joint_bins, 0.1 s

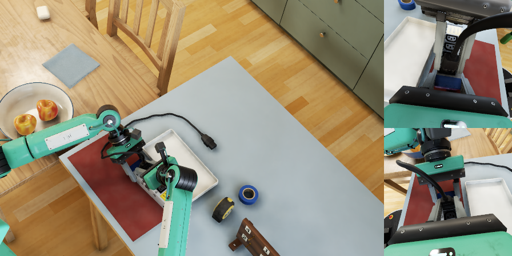R joints 42 10 -37 80 -112 76 -48, 655 43 66, 6 73 -68, 100 -8 0, 30. L joints 40 18 -34 76 -104 82 -65, 652 53 24, -5 -72 -69, -100 7 0, 50. Torso joints 611. Camera -17 -537 1656, 47 30 -83, 66 -75 10

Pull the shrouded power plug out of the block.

129 128 128 129 128 129 129 47 128 128 128 128 128 128 128 92 128
